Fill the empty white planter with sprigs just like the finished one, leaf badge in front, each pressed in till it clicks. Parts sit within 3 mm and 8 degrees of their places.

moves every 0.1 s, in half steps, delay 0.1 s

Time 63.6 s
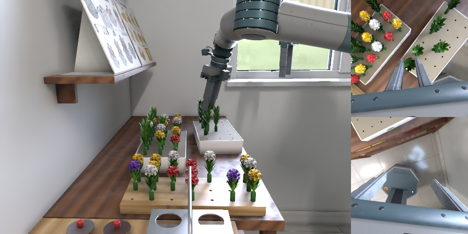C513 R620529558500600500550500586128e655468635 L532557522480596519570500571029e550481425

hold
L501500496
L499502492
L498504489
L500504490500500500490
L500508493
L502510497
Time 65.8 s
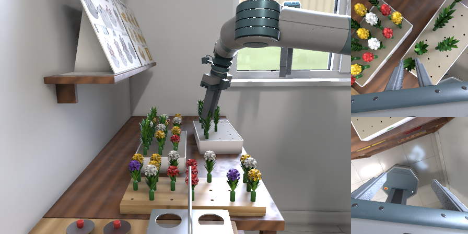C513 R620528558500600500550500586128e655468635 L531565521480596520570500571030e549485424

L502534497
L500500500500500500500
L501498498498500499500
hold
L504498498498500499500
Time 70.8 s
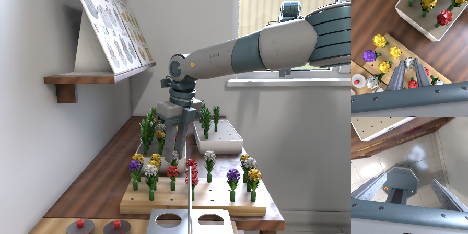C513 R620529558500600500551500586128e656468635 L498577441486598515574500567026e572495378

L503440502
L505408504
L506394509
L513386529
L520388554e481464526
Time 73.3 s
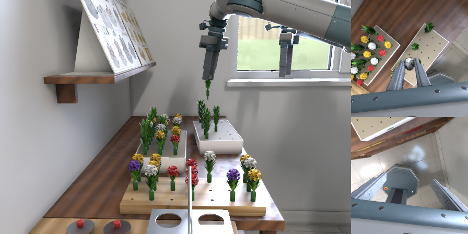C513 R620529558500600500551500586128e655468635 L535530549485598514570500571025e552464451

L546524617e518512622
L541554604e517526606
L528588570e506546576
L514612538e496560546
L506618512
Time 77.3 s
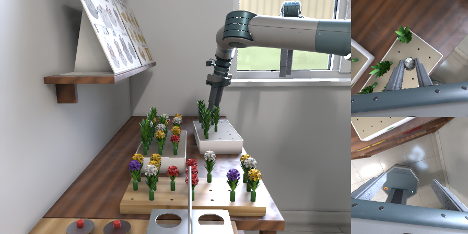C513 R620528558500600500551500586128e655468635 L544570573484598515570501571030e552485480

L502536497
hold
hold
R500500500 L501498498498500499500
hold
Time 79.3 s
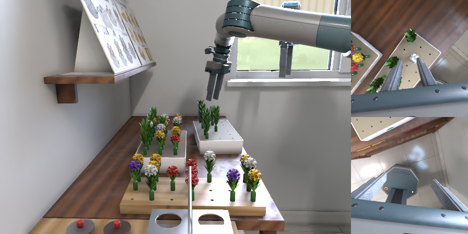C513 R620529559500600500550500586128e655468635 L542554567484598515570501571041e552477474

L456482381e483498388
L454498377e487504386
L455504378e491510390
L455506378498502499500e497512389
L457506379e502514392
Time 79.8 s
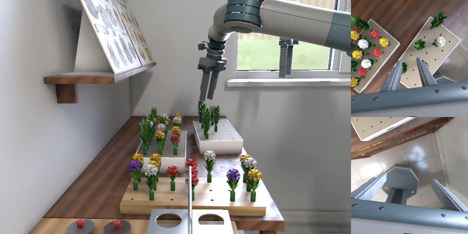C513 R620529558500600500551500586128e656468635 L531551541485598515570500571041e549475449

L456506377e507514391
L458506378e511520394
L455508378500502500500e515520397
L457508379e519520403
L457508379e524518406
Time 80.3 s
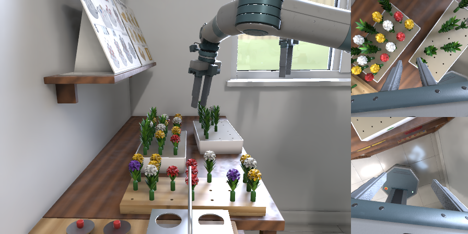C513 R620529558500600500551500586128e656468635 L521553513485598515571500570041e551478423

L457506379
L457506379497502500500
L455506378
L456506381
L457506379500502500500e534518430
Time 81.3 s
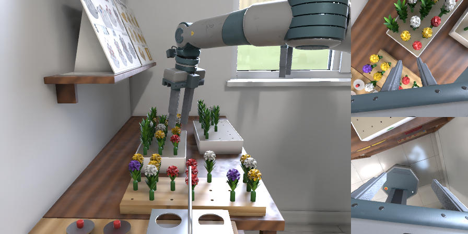C513 R620529558500600500551500586128e656468635 L501557459486598516573500568041e566487386

L456506381499502502500
L456506381e519508474
L456506381e514504481
L457508379
L459512383
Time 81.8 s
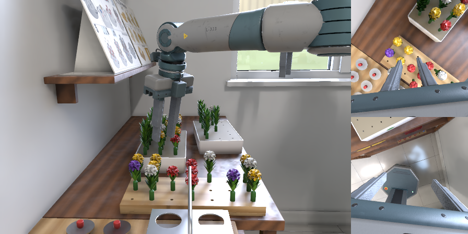C513 R620529558500600500551500586128e656468635 L490559432486598516574500567041e572490377

L468532405
L477548436
L489540467
L497520488
hold
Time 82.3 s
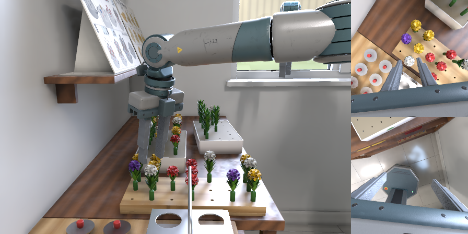C513 R620529558500600500551500586128e656468635 L484567416486598516574500567041e573493376

hold
hold
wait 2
L503496502
L505496504
L505496504
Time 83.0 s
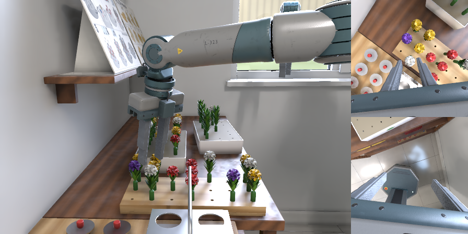C513 R620529558500600500551500586128e656468635 L484567416486598515574500568041e573494375

hold
hold
hold
L500524500
L499548502
L499556502
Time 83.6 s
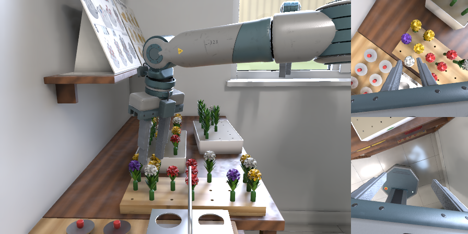C513 R620529558500600500551500586128e656468635 L484568416486598515574500568041e573494375

L500542503
L502522501
hold
hold
L503496500500500500481
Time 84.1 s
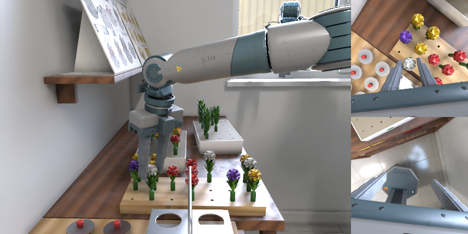C513 R620529558500600500550500586128e656468635 L483577416486598515574500568041e572496377

hold
hold
hold
hold
hold
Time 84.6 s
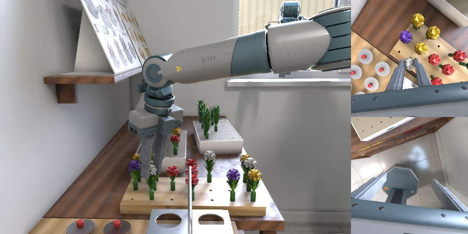C513 R620529558500600500551500586128e656468635 L483577416486598515574500568026e572496377

L502470501500500500496
L502442501e500480503
L503408502
L505392504
L511378513
L517376527
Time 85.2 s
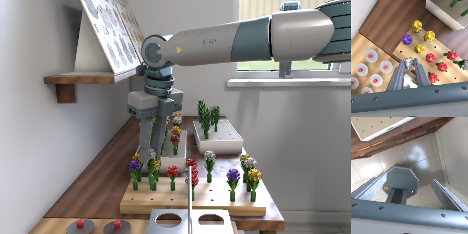C513 R620529558500600500551500586128e656468635 L483564416486598515574500568025e573493376

L530388554
L543408581e493468512
L555436604
L562456615
L566474620
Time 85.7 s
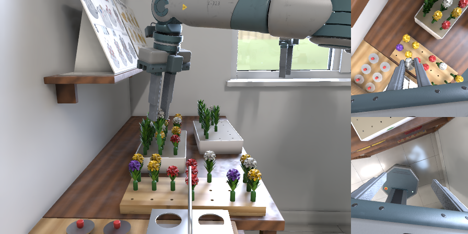C513 R620529558500600500551500586128e656468635 L490542429485598515574501568025e573486377

L566482620501500498500
L566486623501498498500e473480537
L566488623e472474542
L565486624e469472549
L566488623e467474555
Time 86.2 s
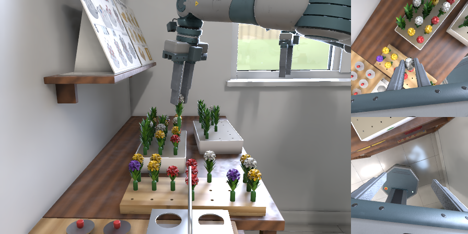C513 R620529558500600500550500586128e656468635 L504538456486598514573501568025e569482382

L566486623501498498500e465474561
L566486623e463474567
L566486623e463472574
L566488623500498500500e463468584
L566488623e465468588
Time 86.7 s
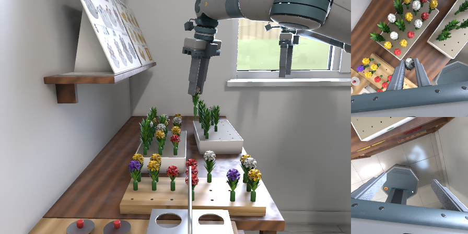C513 R620529558500600500551500586128e656468635 L518535483486598514572500569025e562476396

L566486623e466470597
L566486623e471470598
L566486620503498500500e475470606
L565486622e479470611
L566486623
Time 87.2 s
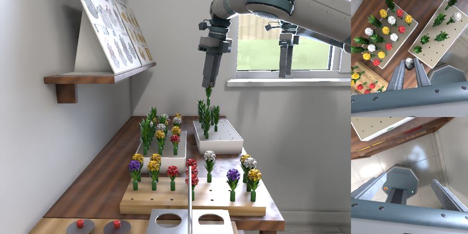C513 R620529558500600500550500586128e655468635 L532533510485598514571501570025e555469417

L566486623500498500500
L565488622
L565492622e500478626
L566500620e505482625
L564518616e508496622
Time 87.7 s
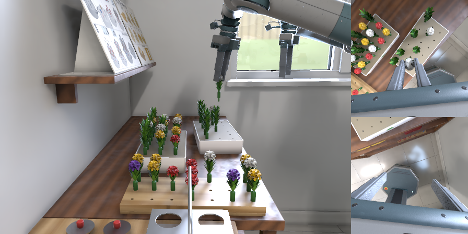C513 R620529558500600500551500586128e655468635 L546531538485598513570501572025e552463444

L558544604e506516614
L544580579e500538589
L528606550
L513616522
L506608505
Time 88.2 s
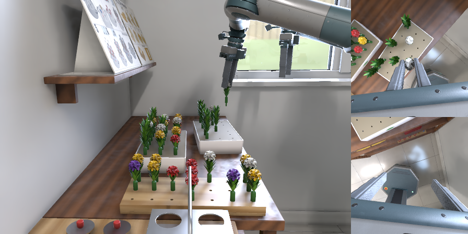C513 R620529559500600500551500586128e655468635 L557543559485598513570501571025e553466467

L504586498
L502562497
L501534498e496520505
L501514498502500501504
L501502498500500500504
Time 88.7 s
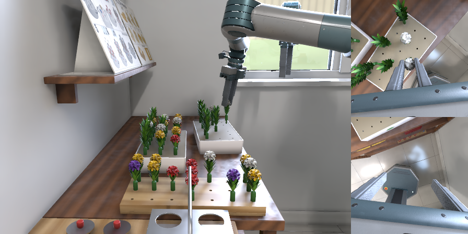C513 R620529558500600500550500586128e656468635 L557561560485598514570500571028e551477469

hold
R501498498
hold
hold
L503498500502500501490
hold
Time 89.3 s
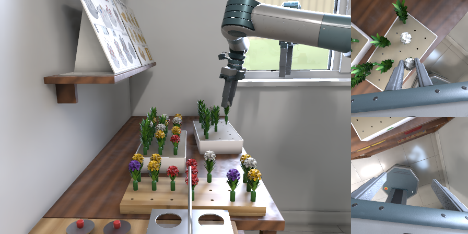C513 R620529559500600500551500586128e656468635 L557562560485598514570500571030e551476469

hold
hold
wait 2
L501498496
hold
hold
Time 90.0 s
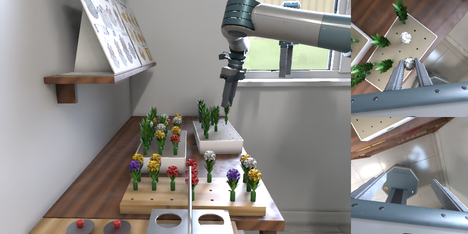C513 R620529559500600500551500586128e655468635 L557562560485598515570500571030e551476469

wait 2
L501502498
L500506497
L500510497
L500512497
L501512498
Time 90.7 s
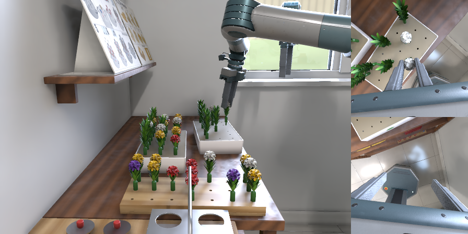C513 R620529559500600500551500586128e655468635 L557563559485598514570500571030e550477469

L501512498
L501512498
L503512500
L503512500
L503514500
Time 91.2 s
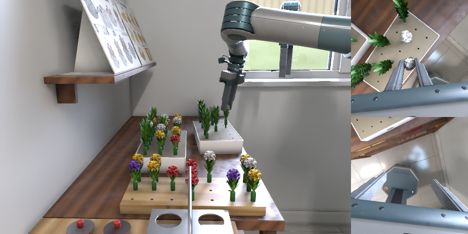C513 R620529559500600500551500586128e655468635 L557566559485598515570500571030e550479469

L501520498
L501524498
L501530498
L501534498
L500500500
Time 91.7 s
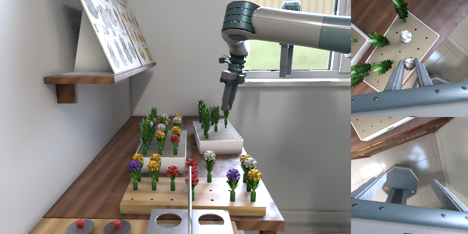C513 R620529558500600500551500586128e655468635 L557566560484598515570500571030e550480469

hold
L502496497
hold
hold
hold
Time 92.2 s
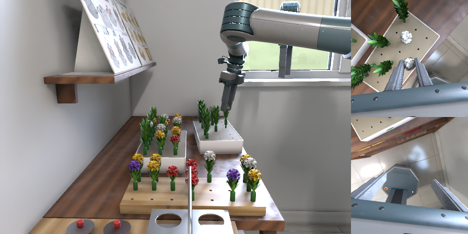C513 R620529559500600500551500586128e656468635 L557566560485598514570500571030e550480469

L501486498
L501478498
L503478500
hold
hold
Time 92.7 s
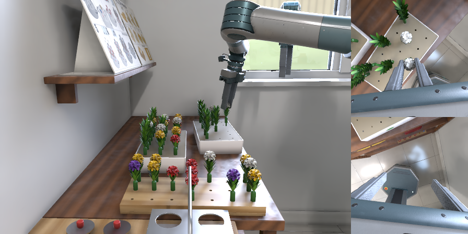C513 R620529559500600500551500586128e655468635 L557564559485598515570500571030e550478468

L501498498
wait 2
L499502502
L498506503
L498510503
L499510502
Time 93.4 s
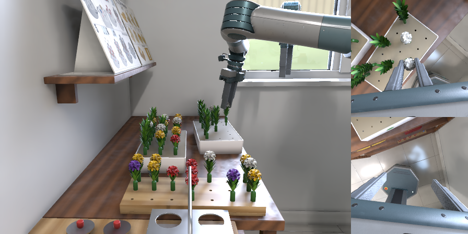C513 R620529558500600500551500586128e655468635 L557564560485598515570500571030e550479469

L500510500
L501512498
L501512498
L501514498
L501512498
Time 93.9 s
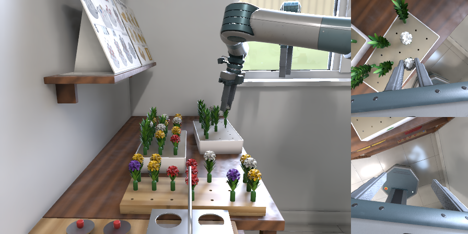C513 R620529559500600500551500586128e655468635 L556567560485598514570500571030e550480469

L501512498
L501512498
L501512498
L501512498
L501512498
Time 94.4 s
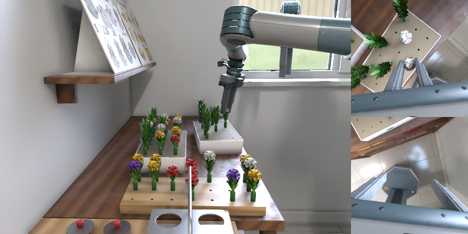C513 R620529559500600500551500586128e655468635 L556570560485598515570500571030e550483469

L501516498
L501520498e501506508
L501524498e502508511
L501528498e500516510
L500532500
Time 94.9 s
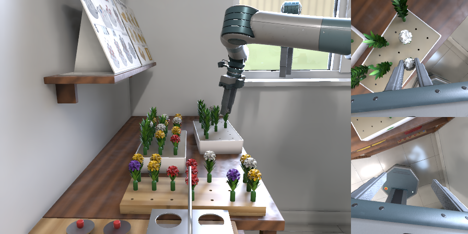C513 R620529558500600500550500586128e655468635 L556570560485598515570500571030e550482470

L500500500500500500500
L500500500498500499500
hold
hold
L500498500
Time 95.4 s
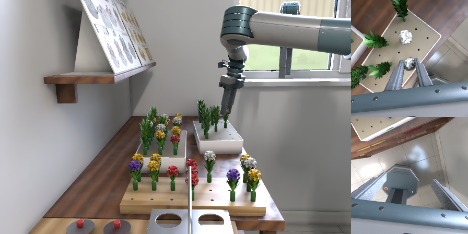C513 R620529559500600500551500586128e655468635 L556571560485598515570500571030e550483470

hold
L500498500498500499511
hold
L501496498
L504494498
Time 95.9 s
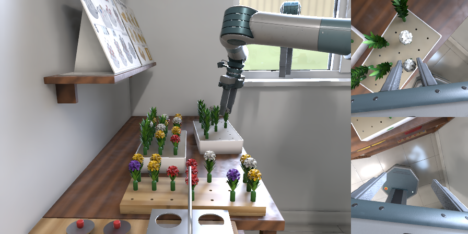C513 R620529559500600500551500586128e655468635 L556571560485598514570500571041e550483470

L504490498
L504472498
L501452498
L498426489e505458484
L494410474e504450468
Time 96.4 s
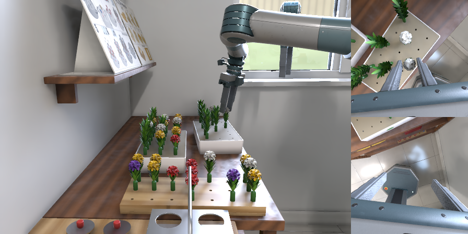C513 R620529559500600500550500586128e655468635 L556567560485598514570500571041e550480470

L485414442e498454434
L478432412e494466406
L472464386e492484385
L468486375e494502376
L466504371500502500500e498514370
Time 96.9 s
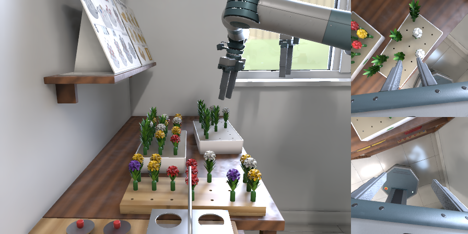C513 R620529559500600500550500586128e656468635 L552551547485598514570500571041e550471454

L466508371e504520369
L467510372e512518372
L470512372498502499500
L469512373
L467512372498502499500
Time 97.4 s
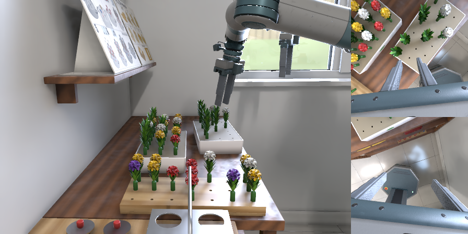C513 R620529558500600500551500586128e656468635 L545553518485598515571500570041e551474424

L467510372
L467512372499502502500e545528384
L469510373499502502500e550528391
L469510373e556528392
L469510373498502499500
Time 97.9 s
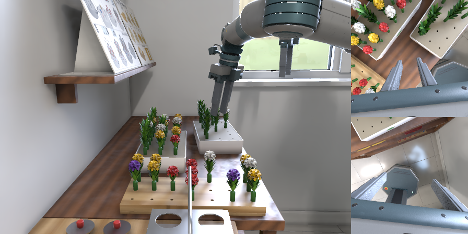C513 R620529558500600500551500586128e656468635 L537556489485598515572500569041e561481395

L469512373498502499500
L466512374
L468510375499502502500
L469512373
L469516376
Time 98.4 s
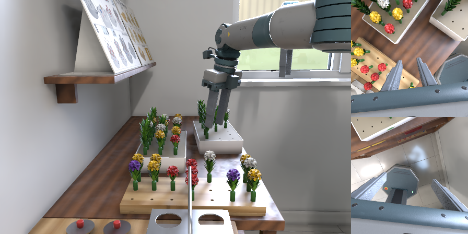C513 R620529558500600500551500586128e656468635 L529559461486598516573499568041e575490374

L474534400
L482550430
L493544462
L499524484
hold
